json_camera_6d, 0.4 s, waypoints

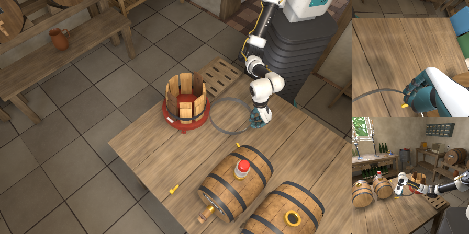R 361 17 1162, -36 48 80, 89 44 13, 0, tips 16 38 124, 24 51 126, 3 51 125, -13 47 122, -27 49 109. Base. Camera 1909, -5 -52 -85
{"arm": {"position": [0.361, 0.017, 1.162], "rotation": [0.290, -0.754, 0.590, 0.886, 0.445, 0.132], "gripper": 0.000, "thumb": [0.016, 0.038, 0.124], "index": [0.024, 0.051, 0.126], "middle": [0.003, 0.051, 0.125], "ring": [-0.013, 0.047, 0.122], "little": [-0.027, 0.049, 0.109]}, "base": [0.000, 0.000, 0.000]}

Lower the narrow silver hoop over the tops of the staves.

{"arm": {"position": [0.315, -0.003, 1.071], "rotation": [0.476, -0.664, 0.576, 0.801, 0.598, 0.027], "gripper": 0.000, "thumb": [0.018, 0.070, 0.107], "index": [0.021, 0.041, 0.122], "middle": [0.005, 0.042, 0.121], "ring": [-0.012, 0.046, 0.122], "little": [-0.027, 0.049, 0.109]}, "base": [0.000, 0.000, -0.001]}
